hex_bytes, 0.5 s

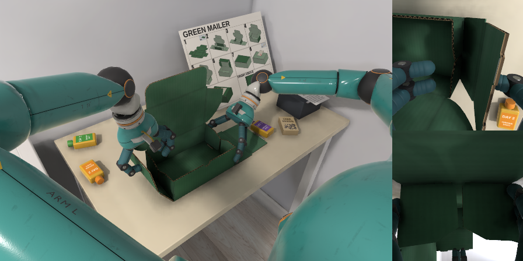R 78 587 642, -56 64 -53, 69 0 -73, 126, tips 0 -75 144, 12 67 148, -12 77 145. L -97 501 489, 20 97 15, -76 25 -60, 53, tips 0 38 129, 12 -32 130, -12 -32 131. Base. Camera 617, 1 64 77, 100 -2 0

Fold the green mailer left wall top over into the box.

8008008008008008001368008008008007AC8218008008008025E396E80F7FA80CB438007AE7FD800800800800800800800800800
